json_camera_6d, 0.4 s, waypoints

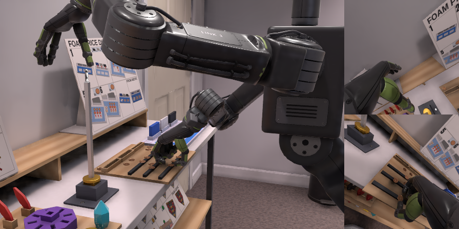R -6 151 1055, -3 97 23, -94 -10 32, 14, tips 17 26 106, 18 67 108, 7 43 74, -10 40 66, -21 39 60. L -253 -131 882, 0 97 22, 95 7 -30, 96, tips 15 12 123, 21 -106 124, 4 -106 125, -13 -107 122, -28 -104 102. Base. Camera 395, 1 -97 -22
{"right": {"position": [-0.006, 0.151, 1.055], "rotation": [-0.338, 0.208, -0.918, -0.941, -0.104, 0.323], "gripper": 0.014, "thumb": [0.017, 0.026, 0.106], "index": [0.018, 0.067, 0.108], "middle": [0.007, 0.043, 0.074], "ring": [-0.010, 0.040, 0.066], "little": [-0.021, 0.039, 0.060]}, "left": {"position": [-0.253, -0.131, 0.882], "rotation": [0.310, -0.212, 0.927, 0.951, 0.071, -0.302], "gripper": 0.096, "thumb": [0.015, 0.012, 0.123], "index": [0.021, -0.106, 0.124], "middle": [0.004, -0.106, 0.125], "ring": [-0.013, -0.107, 0.122], "little": [-0.028, -0.104, 0.102]}, "base": [0.000, 0.000, 0.000]}

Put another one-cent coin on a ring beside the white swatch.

{"right": {"position": [-0.006, 0.153, 1.055], "rotation": [-0.339, 0.208, -0.918, -0.941, -0.104, 0.323], "gripper": 0.007, "thumb": [0.017, 0.030, 0.106], "index": [0.018, 0.059, 0.108], "middle": [0.007, 0.043, 0.074], "ring": [-0.010, 0.040, 0.066], "little": [-0.021, 0.039, 0.059]}, "left": {"position": [-0.253, -0.131, 0.882], "rotation": [0.311, -0.211, 0.927, 0.951, 0.071, -0.302], "gripper": 0.096, "thumb": [0.015, 0.012, 0.123], "index": [0.021, -0.106, 0.124], "middle": [0.004, -0.106, 0.125], "ring": [-0.013, -0.107, 0.122], "little": [-0.028, -0.104, 0.102]}, "base": [0.000, 0.000, 0.000]}
